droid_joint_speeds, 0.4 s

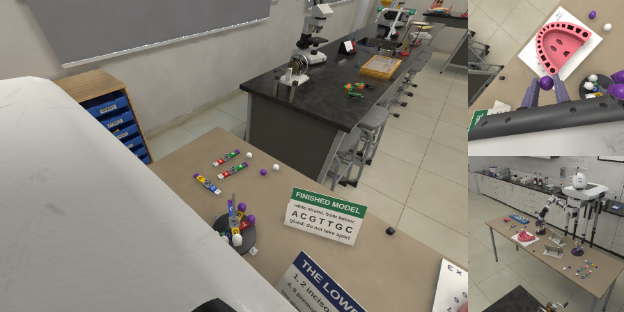R joints 100 106 -83 130 -101 74 72, 633 -253 234, 41 -28 -87, -58 -81 -1, 28. Torso joints 683. Base. Head 44 43. Camera 230 57 660, 53 51 -68, 69 -72 0

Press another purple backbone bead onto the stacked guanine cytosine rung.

[-0.15, 0.04, 0.01, 0.00, 0.01, 0.05, 0.14, 0.77, 0.000, 0.000, 0.000, 0.000, 0.00, 0.00]
